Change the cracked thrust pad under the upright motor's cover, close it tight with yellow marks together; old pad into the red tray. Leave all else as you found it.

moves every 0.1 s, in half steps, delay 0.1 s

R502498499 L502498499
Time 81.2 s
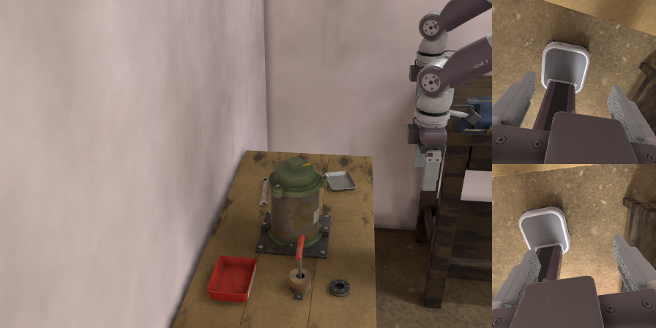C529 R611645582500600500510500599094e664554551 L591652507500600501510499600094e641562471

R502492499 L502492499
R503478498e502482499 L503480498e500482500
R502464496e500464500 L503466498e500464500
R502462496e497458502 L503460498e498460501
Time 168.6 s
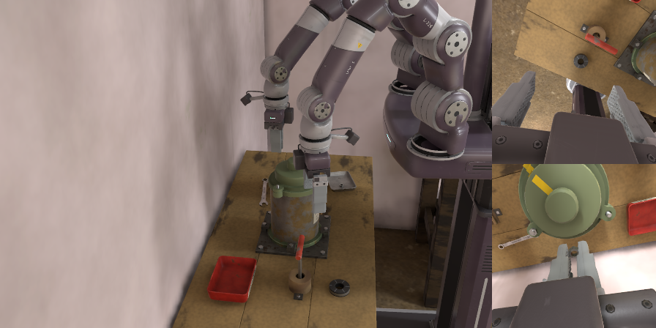C529 R512670585500600499473499404012e562570604 L530664507500600500489500599094e572553521

R547522584502542500500
R553542578502540500500
R554554570500538500500
R553558562500536500500
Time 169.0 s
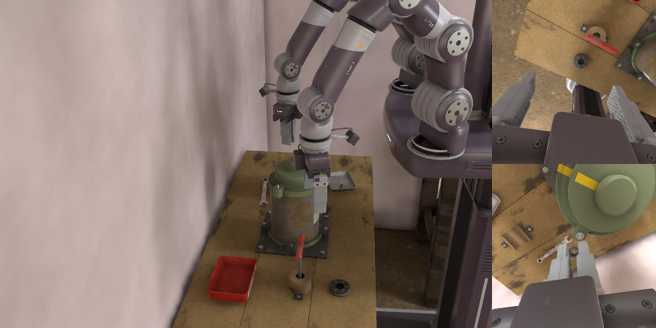C529 R522676603500600500445499417012e565565613 L530664507500600500489500599094e572553521

R555560559502534500500
R555560561502532500500
R555558559500532500500
R555558559500530500500
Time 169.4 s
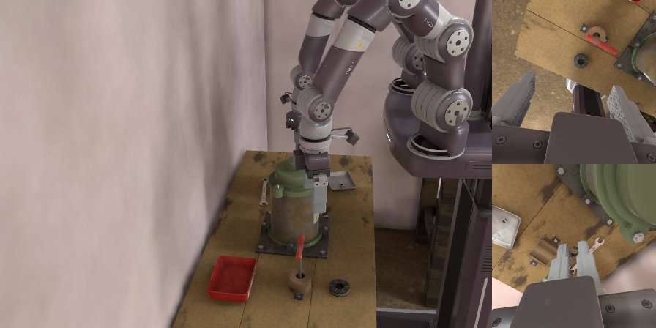C529 R533690616500600500425500434012e563569619 L530664507500600500489500599094e572553521

R555560561502520500500
R555560559502510500500
R555560559500512500500
R555560559500516500500e475550556 Le500502500
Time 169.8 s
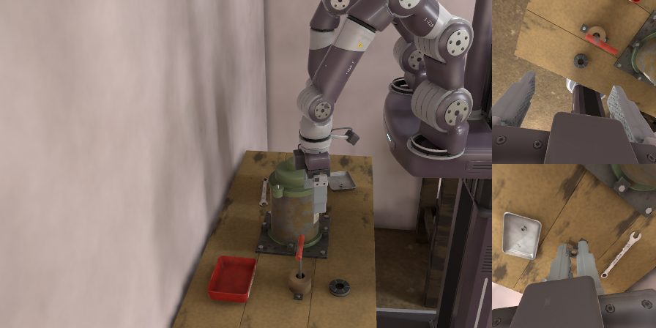C529 R545704630500600500416500445012e559577628 L530664507500600500489500599094e572553521

R553558558500524500500e475554562
R553558558500530500500e486560567
R553560558502532502500e492564575
R553560558502532502500e505566576 Le502500502
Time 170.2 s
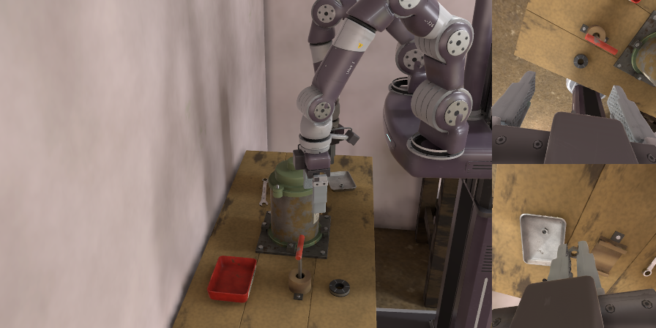C529 R557718643500600499407500463012e554589642 L530664507500600500489500599094e572553521

R547554552502530500500
R542548547502526500500
R533536537502520500500
R522524524502514500500
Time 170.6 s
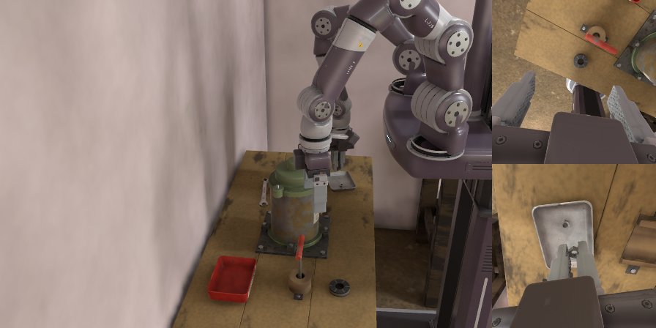C529 R567729654500600499401500484012e557602658 L530664507500600500489500599094e572553521

R511512513502508500500
R504504504
hold
hold
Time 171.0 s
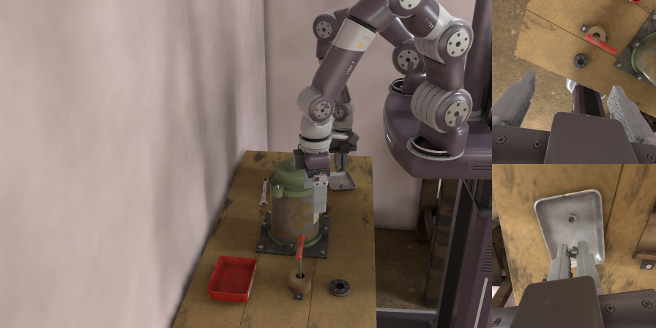C529 R569732656500600500401500489012e559606663 L530664507500600500489500599094e572553521

hold
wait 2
R500498498
hold
hold
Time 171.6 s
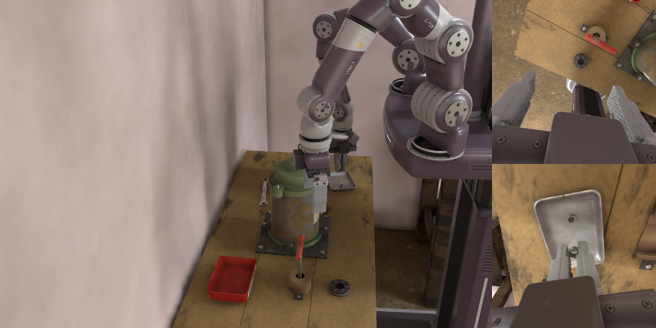C529 R569732656500600500401500489012e559606663 L530664507500600500489500599094e572553521

hold
R502522504
R503542506
R502540504
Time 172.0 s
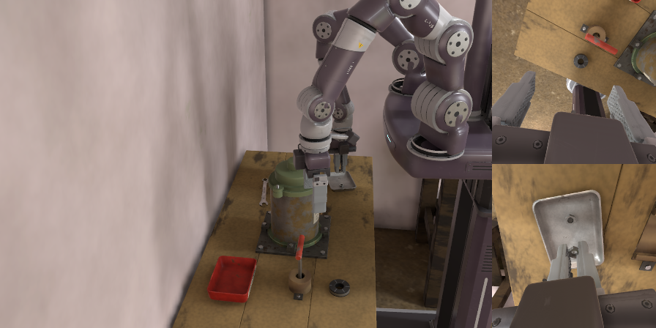C529 R569734657500600500401500489012e559608663 L530664507500600500489500599094e572553521

R502530502
R502526500
R502522500
R502512500
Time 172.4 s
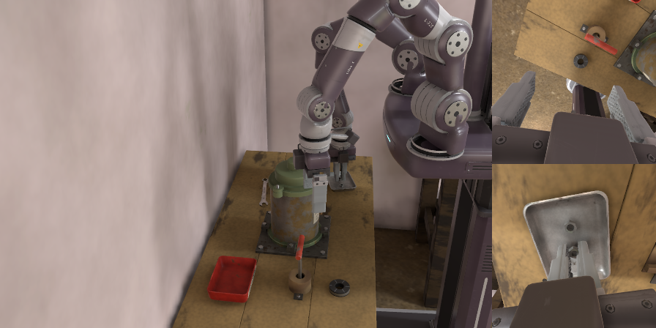C529 R569742657500600500401500489012e558616664 L530664507500600500489500599094e572553521

hold
hold
R502500500500500500510
hold
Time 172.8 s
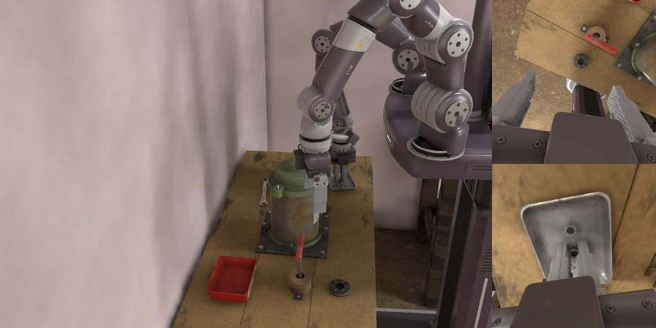C529 R569744657500600500401500489012e558618664 L530664507500600500489500599094e572553521

hold
hold
R500482498
R498456496500504500500
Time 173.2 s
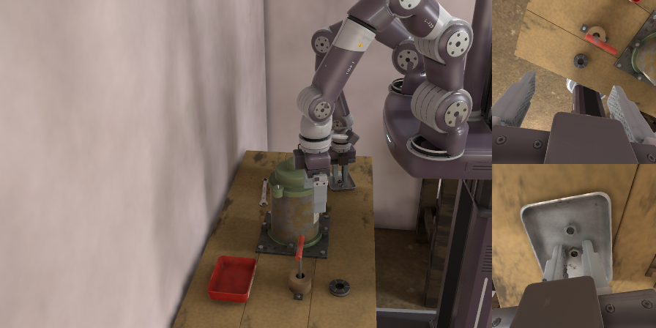C529 R569744657500600500401500489022e558618664 L530664507500600500489500599094e572553521

R489438485500518500500
R473432468500538500500
R460430453500556500500
R451428444500566500500
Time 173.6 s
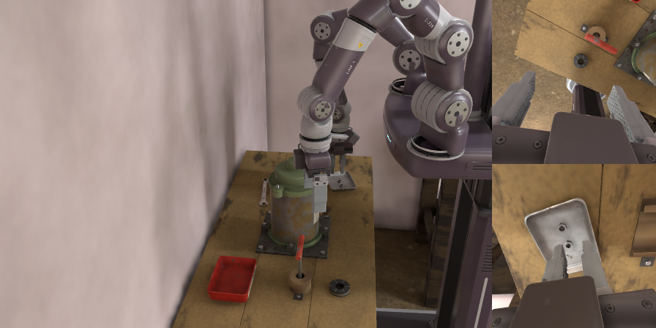C529 R565730652500600500400500509022e556606659 L530664507500600500489500599094e572553521

R451426440498570500500
R451426442498570500500
R451426444498562500500
R449426444498552500500
